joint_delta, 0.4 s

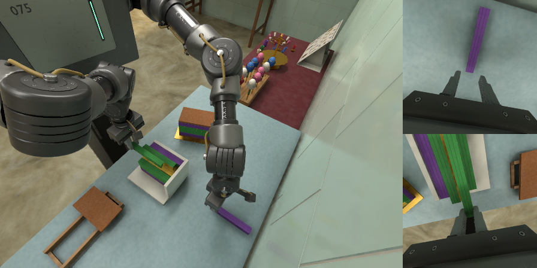R joints 89 -17 -118 122 -67 -15 34, 261 14 143, 0 0 -100, 21 -98 1, 17. L joints 80 1 -120 51 -60 10 -23, 609 112 72, 0 -1 -100, 21 -98 1, 43. Torso joints 918. Base. Camera 708 -108 741, -41 45 -79, 69 72 5

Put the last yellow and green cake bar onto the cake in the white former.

R500504499501501498497497 L499497499495500502499500 B500500500
